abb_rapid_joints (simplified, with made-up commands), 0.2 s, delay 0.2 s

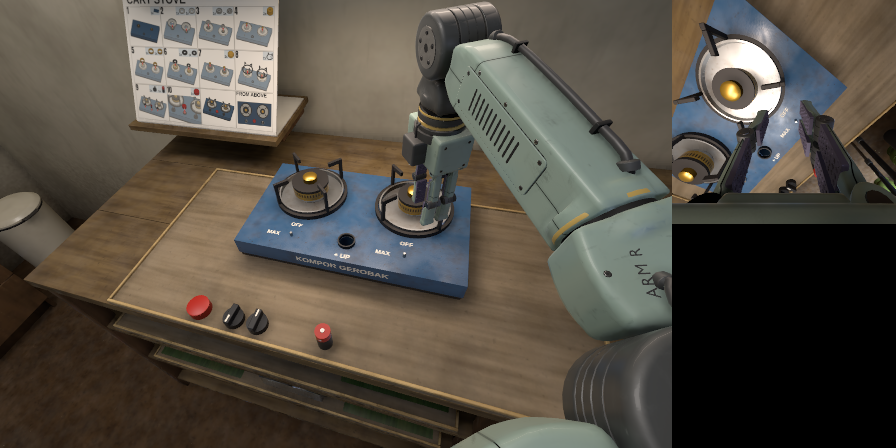R joints 37 102 -79 87 102 -101 -94, 768 77 168, 0 0 -100, -54 -84 0, 39. Torso joints 617. Base. Camera 390 -68 554, 49 46 -74, 62 -78 -8
MoveAbsJ [36.8,102.0,-79.1,87.4,101.7,-101.2,-94.3], v10, fine, tool0;
g_MoveTo 39.4;
Set_torso [616.9];
Set_base [0.0,0.0,0.0];

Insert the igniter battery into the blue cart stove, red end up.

MoveAbsJ [43.7,102.1,-78.0,106.3,105.3,-97.7,-64.9], v400, fine, tool0;
Set_base [0.0,0.1,0.0];
